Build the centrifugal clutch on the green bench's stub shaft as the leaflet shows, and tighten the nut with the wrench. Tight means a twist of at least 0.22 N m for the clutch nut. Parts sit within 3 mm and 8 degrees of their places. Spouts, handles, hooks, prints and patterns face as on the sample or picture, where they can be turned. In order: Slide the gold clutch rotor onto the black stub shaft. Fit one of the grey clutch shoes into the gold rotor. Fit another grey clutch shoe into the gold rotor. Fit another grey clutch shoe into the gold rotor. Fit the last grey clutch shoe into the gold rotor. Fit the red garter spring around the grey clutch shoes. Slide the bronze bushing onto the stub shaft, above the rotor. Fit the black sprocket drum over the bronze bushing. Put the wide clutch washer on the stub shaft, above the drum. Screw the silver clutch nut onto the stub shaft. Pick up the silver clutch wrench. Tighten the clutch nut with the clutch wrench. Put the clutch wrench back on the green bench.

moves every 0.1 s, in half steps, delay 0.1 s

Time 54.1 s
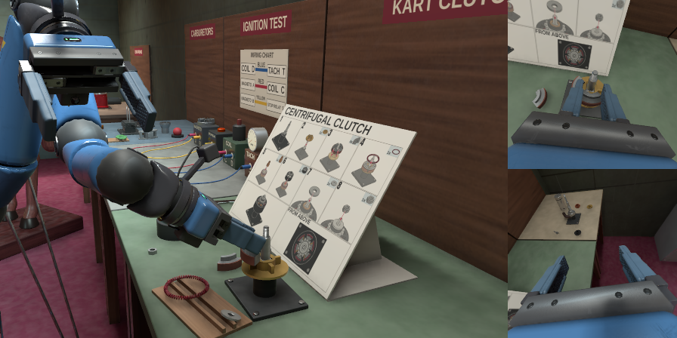C515 R460517363551555433420500440090e392556408 L499572416576555534541500409033e413543464

L499506496
L502504496
L500504500
L499506503
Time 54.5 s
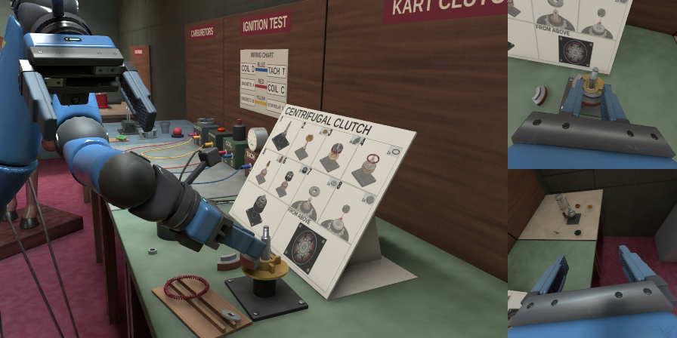C515 R460517363551555433420500440090e392556408 L499574416575556536543501410033e414542464

L499508503
L501510502
L501510502
L501506502
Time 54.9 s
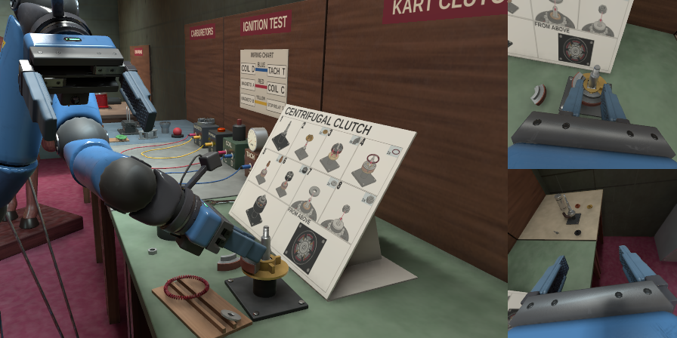C515 R460517363551555433420500440090e392556408 L500576416575556535542500409033e414542464

hold
hold
R500500500500500500460 L500500500500500500513
R500500500500500500460
R500500500500500500460
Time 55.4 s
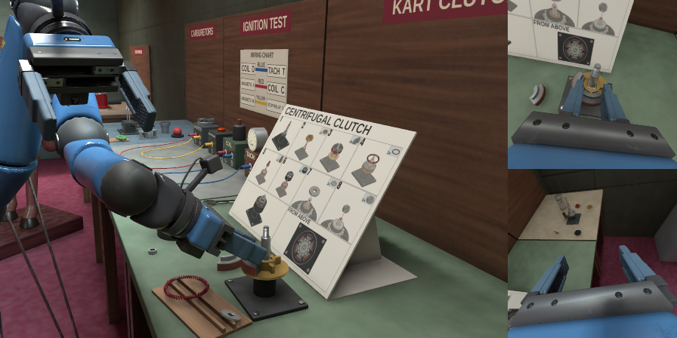C515 R460517363551555433420500440090e392556408 L500577416575556535542500409033e414542464

hold
R500498500500500500469
hold
hold
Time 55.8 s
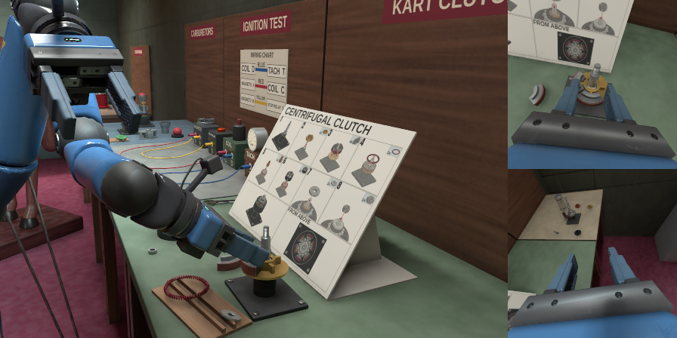C515 R460517363551555433420500440050e392555408 L500577416575556535542500409046e414542464

hold
hold
hold
L498494501
L499478503
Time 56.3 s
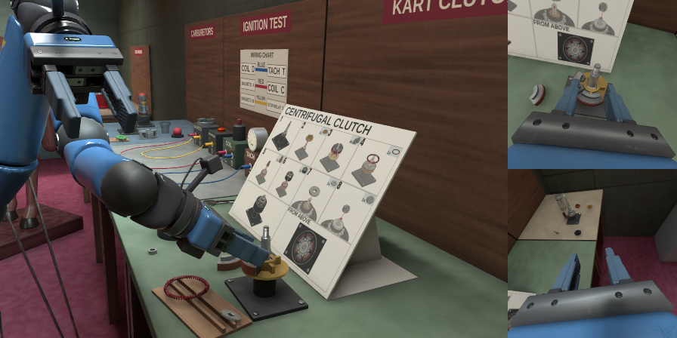C515 R460517363551555433420500440046e392555408 L500577416575556535542500409046e414542464

L497458507501496497500
L492436517504486492500
L486428536508478490500
L480438564507470488500
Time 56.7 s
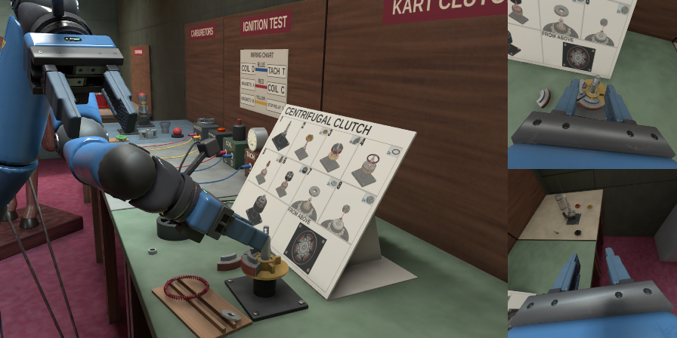C515 R460517363551555433420500440046e392555408 L499566419574552541548500413046e414542463

L477456588506468491500
L480474603504472495500
L484486609500476500500
L487492610498480504500
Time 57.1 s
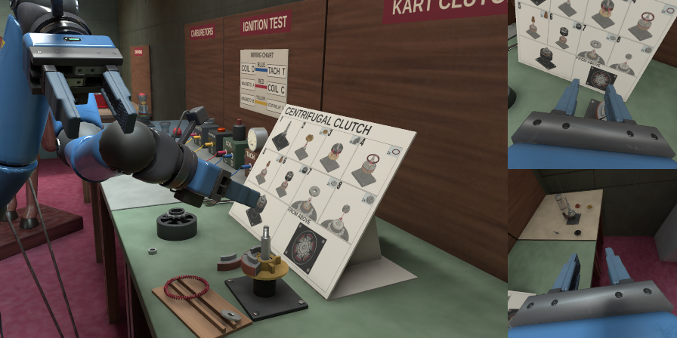C515 R460517363551555433420500440046e392555408 L494557439566547558566500425046e412548471

L490496608496484505500
L492498607494486506500
L492500607493486507500
L492502607493488507500
